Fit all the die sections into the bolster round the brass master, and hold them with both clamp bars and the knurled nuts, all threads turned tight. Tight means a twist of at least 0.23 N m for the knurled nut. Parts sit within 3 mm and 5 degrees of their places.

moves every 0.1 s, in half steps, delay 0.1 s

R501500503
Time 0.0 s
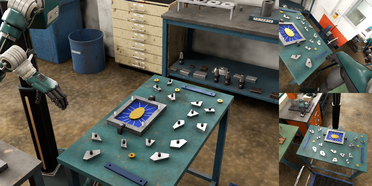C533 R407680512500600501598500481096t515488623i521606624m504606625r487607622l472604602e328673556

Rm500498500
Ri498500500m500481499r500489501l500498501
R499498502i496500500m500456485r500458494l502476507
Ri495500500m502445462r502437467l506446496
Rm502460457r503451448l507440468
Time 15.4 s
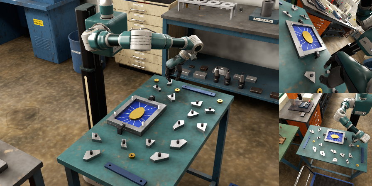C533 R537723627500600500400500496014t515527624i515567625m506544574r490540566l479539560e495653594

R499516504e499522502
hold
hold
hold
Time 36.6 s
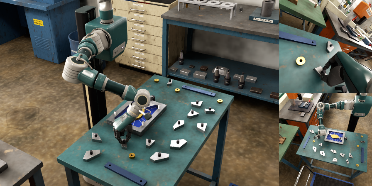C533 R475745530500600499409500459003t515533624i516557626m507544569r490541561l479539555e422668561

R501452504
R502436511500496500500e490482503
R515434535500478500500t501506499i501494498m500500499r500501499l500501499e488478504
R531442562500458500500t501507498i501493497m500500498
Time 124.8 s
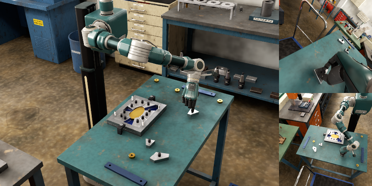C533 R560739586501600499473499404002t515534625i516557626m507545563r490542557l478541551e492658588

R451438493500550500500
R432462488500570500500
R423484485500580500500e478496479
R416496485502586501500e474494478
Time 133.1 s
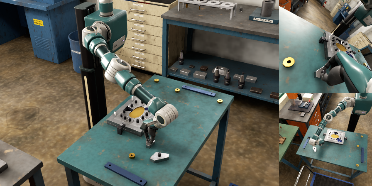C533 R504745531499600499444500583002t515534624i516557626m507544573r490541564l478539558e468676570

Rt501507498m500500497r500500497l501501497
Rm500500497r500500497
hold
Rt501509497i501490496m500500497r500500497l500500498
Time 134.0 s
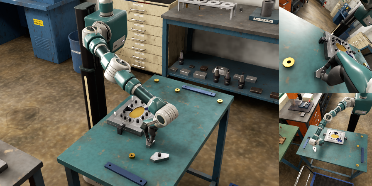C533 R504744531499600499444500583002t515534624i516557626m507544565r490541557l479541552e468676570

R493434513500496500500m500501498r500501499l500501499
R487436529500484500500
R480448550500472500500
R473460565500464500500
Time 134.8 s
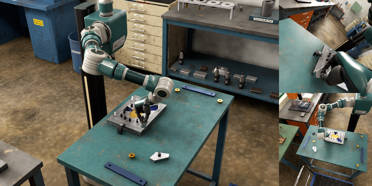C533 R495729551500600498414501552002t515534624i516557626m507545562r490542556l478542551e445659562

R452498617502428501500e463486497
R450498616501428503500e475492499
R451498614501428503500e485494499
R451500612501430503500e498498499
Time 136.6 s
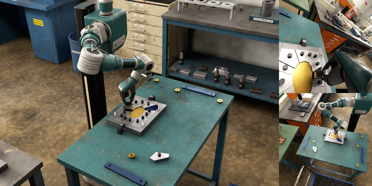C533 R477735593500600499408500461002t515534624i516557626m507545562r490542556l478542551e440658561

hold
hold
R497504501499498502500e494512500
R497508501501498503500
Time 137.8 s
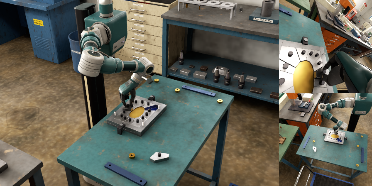C533 R476739593499600499408498460002t515534624i516557626m507545562r490542556l478542551e441661561

R499508504
R499510502
R499512502
R499512502
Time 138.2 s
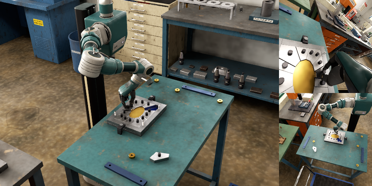C533 R476741593499600499408498460002t515533624i516556626m507545562r490542556l478542551e441662561

hold
R499502504
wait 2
Rt501505498i501495498
R499498504t500499500i500499500
R499490504i500501500
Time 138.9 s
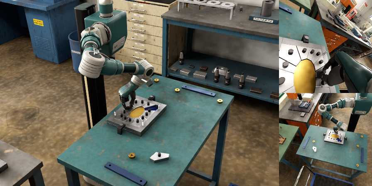C533 R476742593499600499408499460002t515534624i516557626m507545562r490542556l478542551e441663561

R499476502t500499500i500502500
R504460495500498500500t500498500i500502500
R511450483500492500500t500498500i499503500
R521462454500482500500t500493500i499509500m500500502r500498503l500500502
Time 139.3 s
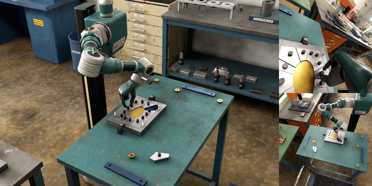C533 R476738593499600499409499460005t515531624i516559626m507545562r490542556l478542551e440661561

R533478425500474500500t500495500m500499507r500498506l501498505e477484498
R543492405500468500500t500497500m500499505r500500505l501497504e481488500
R546496395498464499500m499499507r500500503l501498504e483492500
R547500394499462497500m499500505r500500502l500500503e483498500
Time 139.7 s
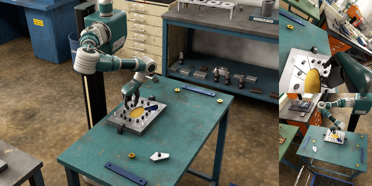C533 R484733576498600500418499442015t515526624i515567626m507544568r490541562l479540556e435658561

R547498392499460497500m500500505r500500502l500500503e487496500
R547498392498460499500r500500502
R547500392498460499500m500500502r500500502
R549500392499460497500r500500502l500500501
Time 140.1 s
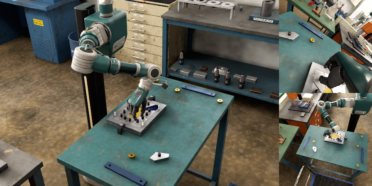C533 R493732556499600500434499425015t515526625i515568626m506543573r490540564l479539559e434657561

R547500392499460497500
R547498392499460497500r500500501
R547498392497460497500
R549500394497462497500e523500502
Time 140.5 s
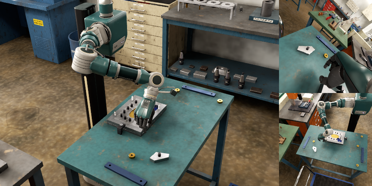C533 R504732531499600500461500408015t515526625i515568626m506543574r490540566l478539560e435658561

R545504399497464497500
R539514416497468497500
R529526436499476497500
R517534464498486499500
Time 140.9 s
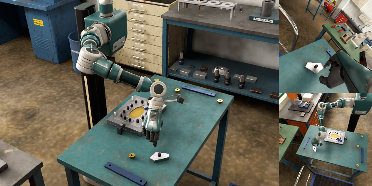C533 R513734512500600500483500401015t515526625i515568626m506543574r490540566l478539560e441659562

R508534484498492499500
R503522499
hold
hold
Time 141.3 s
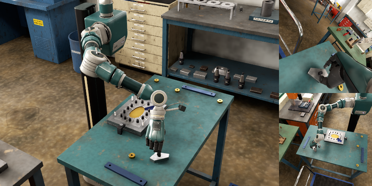C533 R515740508500600500488500401015t515526625i515568626m506543574r490540566l478539560e443662562

hold
hold
R499510502498498499500t500506500i500493500e498518499
R499520502498496499500e498520499
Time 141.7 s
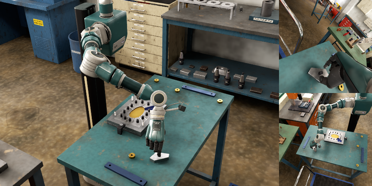C533 R515740508500600499488499401015t515526625i515568626m506543574r490540566l478539560e443662562

R497522503t500505500i501492500
R499514502t500505500i501492500
R501512504t500505500i501492500
Rt499500500i501492499
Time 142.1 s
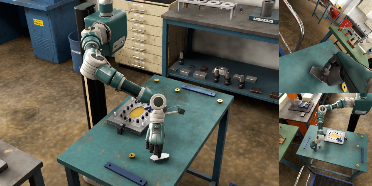C533 R515745508500600499490499400004t515532625i516558627m506543574r490540566l478539560e443665561

R499502504t500504499i501494498
Rt501508497i502490496m500500497r500500497l501500498
Rt501510497i501492497
Rt501511497i501490497m500500497r500500497l501500497
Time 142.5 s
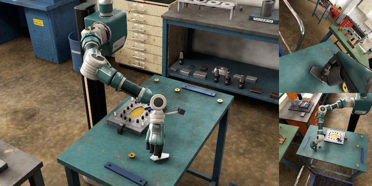C533 R515745508501600498490498401002t515532625i516556626m506543572r490540564l479539558e443665561

Rt501510498m500500497r500500497
Rm500500497l500500498
Rm500500497r500500497l500500498
hold
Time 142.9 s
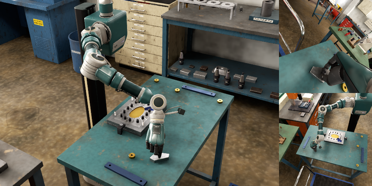C533 R515745508501600498490498400002t515533625i516556626m506544568r490540561l479540555e443665561

Rt501511497i502488496m500500497r500501498l500501498
Rt502514496i503486495m500500497r500501498l500501498
R499500504i503485494m500500497r500501498l500501498
R499490504t502515495m500501498r500501498l500501498
R499474504m500501498
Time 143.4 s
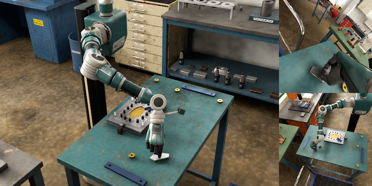C533 R515745508501600498490498401002t515533625i517555626m506544565r490541558l478541553e443665561

R501452504i501486495r499501499
R499434508501504498500t501514496r499501499
R497426526501522498500
R496434547500544500500
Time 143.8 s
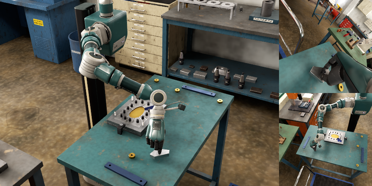C533 R515738508501600499489499401002t515534625i516556626m506545563r490542556l478541552e441662561

R498456571502564501500
R497480584502576501500
R496492588501582503500
R494496589501584503500
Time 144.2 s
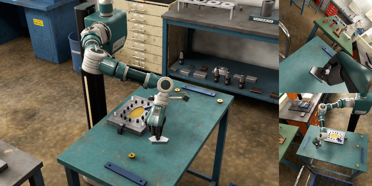C533 R514729520502600499451500413002t515534625i516556626m506545563r490542556l478541551e446659562

R494496589502586501500e554506515
R494498589502586501500e547508512
R494496589501584503500e542502513
R494496589501584503500e536490513
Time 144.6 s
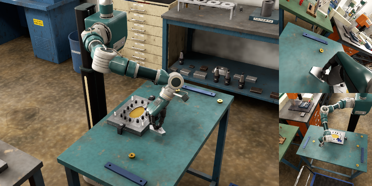C533 R513729537502600499411501455002t515534625i516556626m506545563r490542556l478541551e456660565

R494498589502584501500e524490511
R494494587502584501500e509498503
R492496588502586501500e495510496
R492496588502586501500e482510491
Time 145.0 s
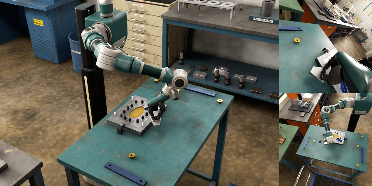C533 R512729555501600498401501512002t515534625i516556626m506545563r490542556l478541551e460658566

R492498588502584501500e470510489
R494496587503584499500e460508486
R494496587503586499500e448506484
R492496586502586501500e440512485
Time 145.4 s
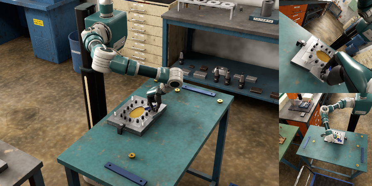C533 R510729572501600498424502565002t515534625i516556626m506545563r490542556l478541551e453659564

R493496585504584501500
R494500581504578501500
R497506569503568499500
R497518556501552498500
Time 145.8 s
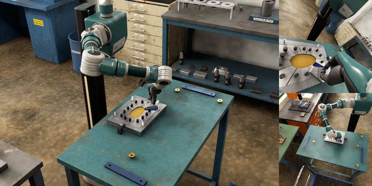C533 R509729588500600499472501596002t515534625i516556626m506545563r490542556l478541551e441661561

R497528533500532500500
R498532516
R499522504
R499506502
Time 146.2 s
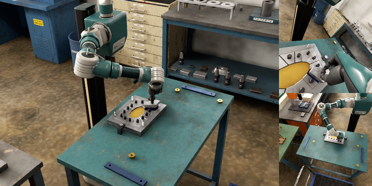C533 R508734596500600499497501600002t515534625i516556626m506545563r490542556l478541551e436663561

R499498504501500498500t503514496r500501499
hold
R499496504
hold
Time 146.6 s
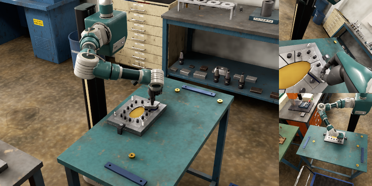C533 R508736596500600500497500600002t516534625i516556626m506545563r490543556l478541551e435664561

hold
R499500502503496499500
R499504502503494497500
R499506502
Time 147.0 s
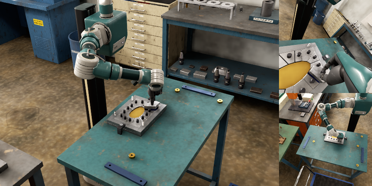C533 R508736596501600500496500600002t516534625i516556626m506545563r490543556l478541551e436664561

R499504502500498500500
R499504502
R499506502
R501504503
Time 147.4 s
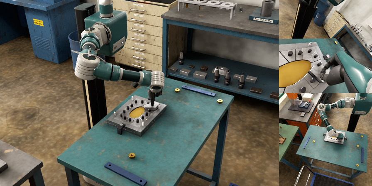C533 R508738596501600501494499600002t516534625i516556626m506545563r490543556l478541551e436665561

R503502503
R502502505t501514495
R501504504
R499506502
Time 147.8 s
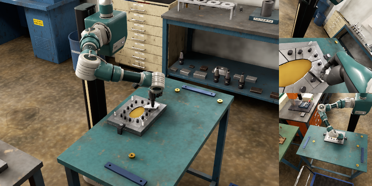C533 R509739596501600501494499600002t516534625i516556626m506545563r490543556l478541551e437665561

R499508502
R499510502
R497512501
hold
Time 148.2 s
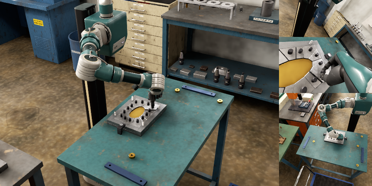C533 R508742596501600502494499600002t516534624i516556626m506545563r490543556l478541551e438666561

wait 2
R499500502t500510497i502488496
R499498502t500503499i501496499
R499494502t500499500i500501500
R501490503t500499500i500501500
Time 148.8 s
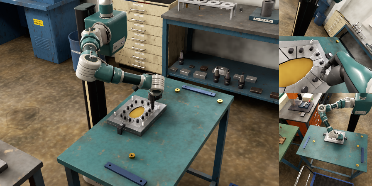C533 R508742596501600501494499600003t516533625i516557627m506545563r490543556l478541551e438666561

R499484504t500498500i499501500
R499478504t500498500i499502500
R499470504t500495500i499507499m500500502r500499501l500499501
R499466502t500492500i499510499m500499505r500499502l500499504
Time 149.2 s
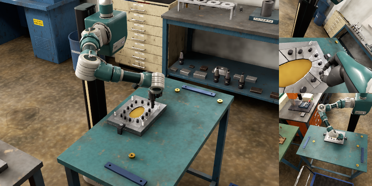C533 R508739596501600501494499600006t515531625i515559627m506545563r490543556l478541551e437666561

R499468502t500495500m500499504r500498506l500499503
R499474504t500499500i500504500m500498505r500499504l501498503
R499484504m500498504r500497504l501498503
Rm500499504r500498503l501499503
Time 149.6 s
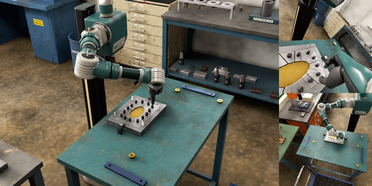C533 R508733596501600501494499600015t515525625i515568626m506543569r490541561l478539555e436664561

Rr500499503
Rm500501502l501500502
Rm500502503r500501502
Rt499496501i500505501m500501506r500501502
Rt499485502i500517502m499503521r500499514l501499504
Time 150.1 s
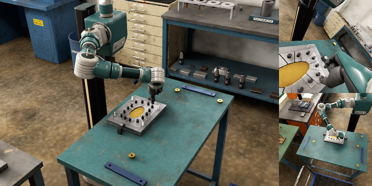C533 R508733596501600501494499600015t515526625i515568626m506543573r490539565l479538559e435664561

Rt500472501i501528500m497523542r498509539l501501526
Rt500468497i504526498m496555544r495539553l497524546
Rt501477496i506520496m499552528r496565540l490557540
Rt500489497m501537508r498549517l492562515
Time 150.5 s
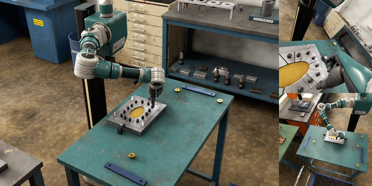C533 R508733596501600501494499600067t515499626i516595627m503566618r488550606l479540588e435664561

Rm501517500r502525500l496538497
Rr502512497l500516494
hold
Rr500505499l501503498
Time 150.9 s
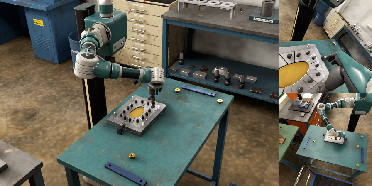C533 R508733596501600501494499600096t515488623i521606624m504606626r487604622l471603603e435664561

hold
hold
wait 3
R509492510500490500500t500507502i500492502m500497500r500496500l500499501
R519484518500478500500t500513502i500487502m500492500r500491500l500494503
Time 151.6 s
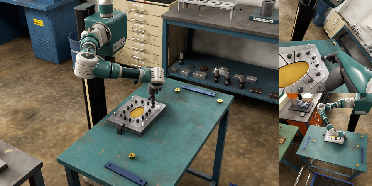C533 R508733596501600501493499600096t515488623i521605624m504606625r487607621l472604602e437663561

R536486530498462499500t500515501i500485501m500488500r500487500l500492505
R545494540499448497500i500489500m500488500r500487500
R558500551499434497500t500508499i500490500m500488500r500487500l500495502e623494531
R569500557498424499500t500510500i500489500m500488500r500487500l501492503
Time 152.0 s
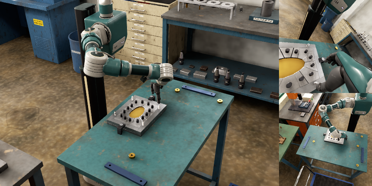C533 R515731601501600501469499595073t515503625i521589626m504594625r487593621l472597606e448663563

R573500562498416499500t500513500i500489500m500488500r500488500l500488503
R574500565498414499500t500511500i500496500m500488500r500494500l500485502
R575498563499414497500t500502500i500495500m500495500r500495500l500488500
R573498562499414497500t500502500m500495500r500496500l500497500
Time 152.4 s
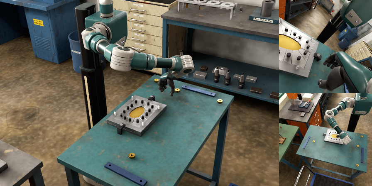C533 R530731612501600501422500563047t515516625i521577626m504579626r487579621l472583610e477662575

R573500562497414497500t500500499i500498500m500499500l500498500
R575500563496414499500t500506499i500497499m500497499
R575500563496414499500t500499500i500499500m500499500
R573500562498414499500t500503500i500497500m500498500
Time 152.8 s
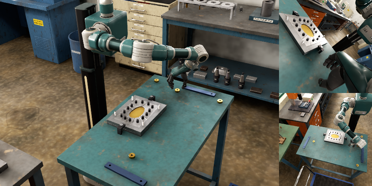C533 R547731626501600500400501499039t515520624i521573625m504574625r487575621l472577609e503664601

R574500561499414497500t500500501i500501500m500500501e553516608
R575504559499416497500t500501500e543528600
R572514555497418497500m500501500e533538592
R566524553497422497500e523538585
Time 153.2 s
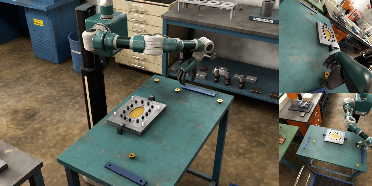C533 R561731637500600500414500448039t515520625i521573625m504574626r487575621l472577609e510667618

R553544542497438497500
R539548529499456497500
R521550514499476497500e503544529
R507544505499488497500e496546516
